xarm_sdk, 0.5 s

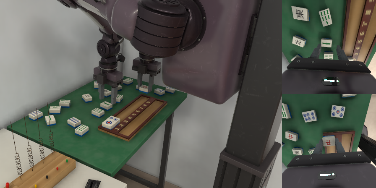R 407 -207 59, 1 0 -100, -98 -19 -1, 39. L 457 -31 51, 0 1 -100, -100 -4 0, 52. Base. Camera -237 686 568, 53 -72 -44, -78 -62 6
right.set_servo_cartesian([407.4, -207.5, 59.2, -179.7, 0.0, -79.1])
right.set_gripper_position(300)
left.set_servo_cartesian([456.9, -31.4, 50.6, 179.8, 0.4, -87.5])
left.set_gripper_position(401)
base.move(0.0, 0.0, 0.0)

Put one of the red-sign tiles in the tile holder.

right.set_servo_cartesian([401.4, -198.1, 57.4, -179.7, 0.3, -79.7])
right.set_gripper_position(231)
left.set_servo_cartesian([464.7, -36.4, 46.8, 180.0, 0.1, -88.3])
base.move(-0.2, 0.0, 0.0)
